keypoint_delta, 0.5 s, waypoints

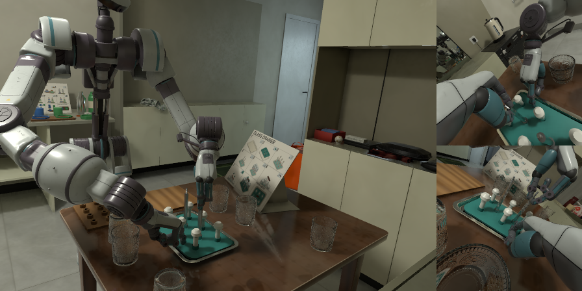R -126 550 834, 4 100 4, 79 -6 61, 0, tips 44 96 117, 40 137 149, 7 50 80. L -25 428 935, -1 100 1, -14 -1 99, 0, tips 18 -44 153, 26 -70 154, 9 -56 87. Base. Camera 572, 2 24 97, 100 -7 0

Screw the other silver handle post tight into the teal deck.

R503511503491499492491501492t501500500i498490504m500500500 L502502499499499500499499500t492494500i507504500m500500500 B500500500
